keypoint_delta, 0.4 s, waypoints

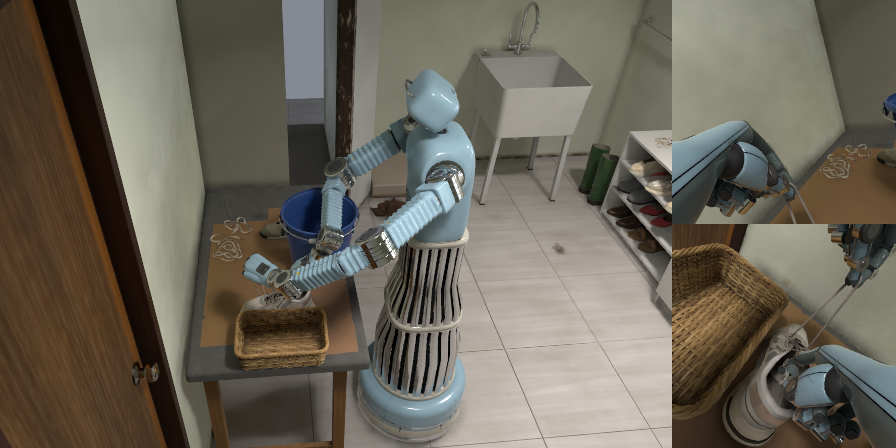R -84 1386 1422, 36 93 2, -93 36 -2, 0, tips 34 119 86, 33 168 126, 6 63 69, -9 58 63, -21 58 57. L -230 1254 1385, 4 88 48, 80 26 -54, 0, tips 16 -84 125, 19 -93 128, 6 -70 80, -10 -65 57, -22 -62 51. Camera 1477, 1 61 79, 100 -1 0

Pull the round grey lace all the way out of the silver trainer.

R498507501507497502507498502t500500500i499498502m500500500r500500500l500500500 L496487504506505491507506492t503480490i504521491m501501496r500500500l501500500
